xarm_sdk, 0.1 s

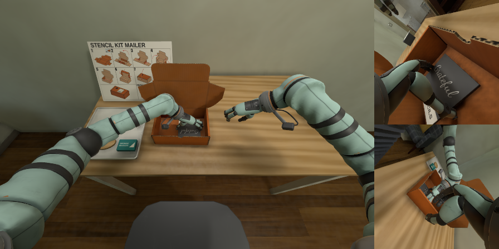R 452 -181 945, 26 6 -96, 7 99 8, 30, tips 13 18 104, 18 61 105, 3 61 105. L 511 -12 788, 5 -1 -100, 1 100 -1, 81, tips 13 20 98, 18 -99 98, 3 -99 99. Base. Head 0 46. Camera 150 -1 1336, 58 0 -82, 0 -100 0
right.set_servo_cartesian([451.7, -180.8, 944.9, 175.1, 14.8, 174.9])
right.set_gripper_position(320)
right.move_thumb(12.8, 17.8, 104.1)
right.move_index(17.7, 60.8, 105.0)
right.move_middle(3.2, 60.7, 105.3)
left.set_servo_cartesian([511.0, -11.6, 787.8, -179.3, 3.0, 179.7])
left.set_gripper_position(850)
left.move_thumb(12.9, 19.7, 97.7)
left.move_index(18.0, -98.8, 98.2)
left.move_middle(3.3, -99.3, 98.8)
base.move(0.0, 0.0, 0.0)
head.move(-0.1, 46.0)

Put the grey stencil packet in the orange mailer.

right.set_servo_cartesian([451.7, -180.8, 944.9, 175.1, 14.8, 175.0])
right.set_gripper_position(324)
right.move_thumb(12.5, 17.7, 104.1)
right.move_middle(3.8, 60.5, 105.4)
left.set_servo_cartesian([511.1, -10.3, 787.1, -179.4, 3.0, 179.7])
left.move_thumb(12.9, 17.7, 98.7)
left.move_index(17.9, -96.8, 99.7)
left.move_middle(3.3, -98.1, 99.8)
base.move(0.1, 0.0, 0.0)
